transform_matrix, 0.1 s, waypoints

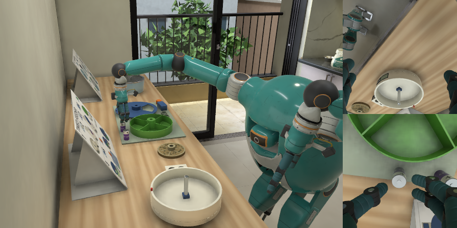R 537 -538 83, 0 0 -100, 4 100 0, 35, tips 0 -27 146, 12 25 146, -12 25 146. L 383 308 223, 11 -20 -97, 89 46 1, 126, tips 0 75 145, 12 -74 147, -12 -74 147. Base. Camera 948 767 675, -43 -82 -39, -89 46 1
right matrix: -0.999 0.038 -0.001 0.537 0.038 0.999 -0.002 -0.538 0.001 -0.002 -1.000 0.083; gripper: 0.035; thumb: 0.000 -0.027 0.146; index: 0.012 0.025 0.146; middle: -0.012 0.025 0.146
left matrix: -0.444 0.889 0.113 0.383 0.866 0.458 -0.202 0.308 -0.231 0.008 -0.973 0.223; gripper: 0.126; thumb: 0.000 0.075 0.145; index: 0.012 -0.074 0.147; middle: -0.012 -0.074 0.147
base: 0.000 0.000 0.000

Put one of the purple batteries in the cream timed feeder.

right matrix: -0.999 0.038 -0.001 0.537 0.038 0.999 -0.002 -0.540 0.001 -0.002 -1.000 0.074; gripper: 0.034; thumb: 0.000 -0.026 0.145
left matrix: -0.441 0.890 0.115 0.383 0.867 0.456 -0.202 0.308 -0.232 0.010 -0.973 0.224
